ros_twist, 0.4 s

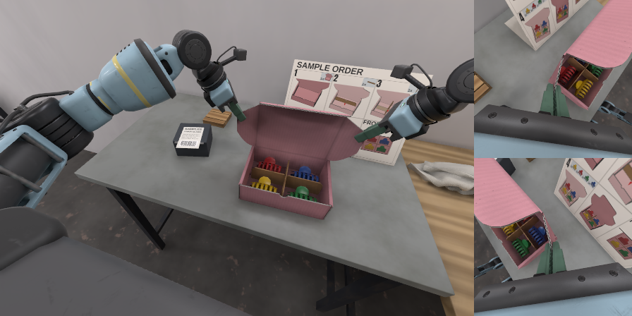R 637 -152 1030, 24 46 -85, 90 -44 1, 3. L 623 166 1032, 26 -45 -85, -87 -50 0, 2. Base. Head 19 46. Camera 179 26 1339, 66 22 -72, 32 -95 0

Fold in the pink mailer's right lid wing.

right_twist: {linear: {x: -0.042, y: 0.036, z: 0.001}, angular: {x: 0.01, y: -0.02, z: -1.12}}
right_gripper: {position: 0.005}
left_twist: {linear: {x: -0.040, y: -0.038, z: 0.000}, angular: {x: 0.01, y: 0.00, z: 1.12}}
left_gripper: {position: 0.004}
cmd_vel: {linear: {x: 0.000, y: 0.000}, angular: {z: 0.000}}
head: {pan: 0.00, tilt: 0.00}
